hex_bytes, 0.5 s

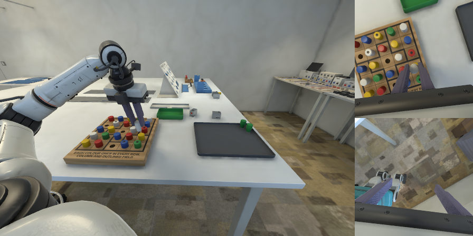R 422 101 -146, 0 100 0, 71 0 -70, 128. L -159 262 461, 6 96 27, 98 -1 -20, 26. Base. Head 45 28. Camera 376, 0 46 89, 100 0 0

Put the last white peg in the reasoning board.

80080080080080080000050E40D7C681B801785DE2800800800800800
